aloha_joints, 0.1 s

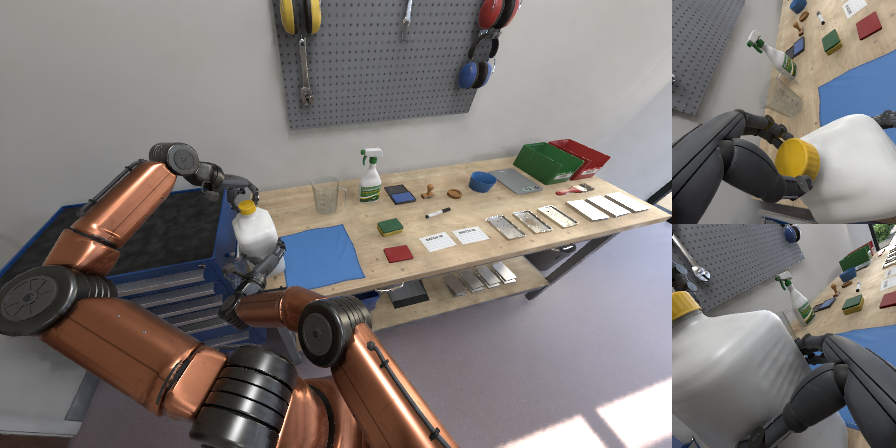R joints -60 98 31 62 38 -80 30, 320 479 147, 50 86 -14, 87 -50 0, 81, tips 13 -20 98, 18 97 99, 3 98 100, -10 97 99. L joints -71 -58 -66 94 -64 70 -18, 351 534 273, 0 0 -100, -99 15 0, 41, tips 12 -13 104, 21 -66 105, 6 -67 105, -8 -36 47. Torso joints 205. Camera 50 43 698, 61 37 -70, 52 -86 0
[-1.232, -1.020, -1.160, 1.638, -1.125, 1.224, -0.318, 0.51, 0.012, -0.013, 0.104, 0.021, -0.066, 0.105, 0.006, -0.067, 0.105, -0.008, -0.036, 0.047, -1.045, 1.716, 0.536, 1.078, 0.667, -1.395, 0.529, 1.00, 0.013, -0.020, 0.098, 0.018, 0.097, 0.099, 0.003, 0.098, 0.100, -0.010, 0.097, 0.099, 0.205]

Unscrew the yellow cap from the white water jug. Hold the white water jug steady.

[-1.096, -0.862, -1.199, 1.829, -1.305, 1.019, 0.287, 0.32, 0.014, -0.030, 0.101, 0.019, -0.057, 0.104, 0.005, -0.058, 0.103, -0.008, -0.036, 0.047, -1.044, 1.714, 0.537, 1.082, 0.666, -1.395, 0.532, 1.00, 0.011, 0.001, 0.105, 0.017, 0.078, 0.105, 0.003, 0.089, 0.102, -0.010, 0.088, 0.102, 0.205]
